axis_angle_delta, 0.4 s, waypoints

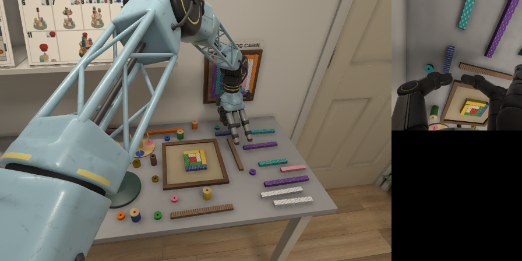R 889 -111 64, -7 -2 -100, -80 -60 7, 16, tips 0 -21 158, 30 125 157, 0 19 160, -30 125 157. Camera 92 -165 679, 75 19 -63, 25 -97 1

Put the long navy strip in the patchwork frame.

position: 2.2 0.6 -2.2; rotation: -0.05 -0.07 -1.00 12.7; gripper: 1.6; thumb: 0.0 0.0 0.0; index: 0.0 0.0 0.0; middle: 0.0 0.0 0.0; ring: 0.0 0.0 0.0
